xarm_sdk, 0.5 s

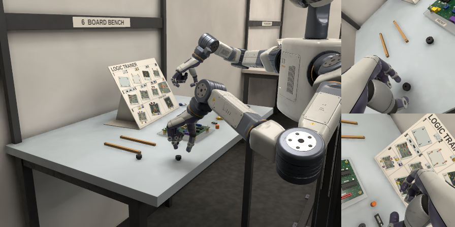R 470 -310 163, 0 0 -100, 100 0 0, 29, tips 16 17 107, 16 78 108, 6 43 74, -10 40 66, -21 39 60. L 510 121 50, 0 0 -100, -83 56 0, 19, tips 15 -23 124, 16 -70 126, 7 -43 74, -10 -41 66, -22 -39 59. Base. Camera 573 1092 433, -3 -96 -27, -100 3 0
right.set_servo_cartesian([470.2, -309.9, 162.6, -179.9, 0.0, 90.0])
right.set_gripper_position(257)
right.move_thumb(16.2, 16.6, 106.9)
right.move_index(15.9, 77.9, 107.7)
right.move_middle(6.2, 43.2, 74.4)
right.move_ring(-10.1, 40.3, 66.2)
right.move_little(-21.0, 39.1, 59.6)
left.set_servo_cartesian([510.1, 121.2, 50.3, 179.8, 0.0, -124.1])
left.set_gripper_position(164)
left.move_thumb(15.2, -23.2, 124.3)
left.move_index(15.5, -70.3, 125.7)
left.move_middle(6.6, -43.1, 73.9)
left.move_ring(-10.1, -40.7, 65.5)
left.move_little(-21.6, -38.8, 59.4)
base.move(0.0, 0.0, 0.0)

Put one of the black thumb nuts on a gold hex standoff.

right.set_servo_cartesian([470.2, -309.9, 162.7, -179.9, 0.0, 90.0])
right.set_gripper_position(260)
right.move_thumb(15.3, 16.0, 106.5)
right.move_index(15.6, 77.8, 107.6)
right.move_middle(6.2, 43.3, 73.7)
right.move_ring(-10.1, 39.8, 65.9)
right.move_little(-20.7, 39.1, 59.6)
left.set_servo_cartesian([521.0, 113.6, 25.3, 179.8, 0.0, -124.1])
left.move_thumb(15.4, -23.1, 124.3)
left.move_index(15.4, -70.5, 125.7)
left.move_middle(6.6, -42.3, 73.3)
left.move_ring(-10.1, -40.8, 65.6)
left.move_little(-21.4, -38.8, 59.3)
base.move(-0.1, 0.0, 0.0)
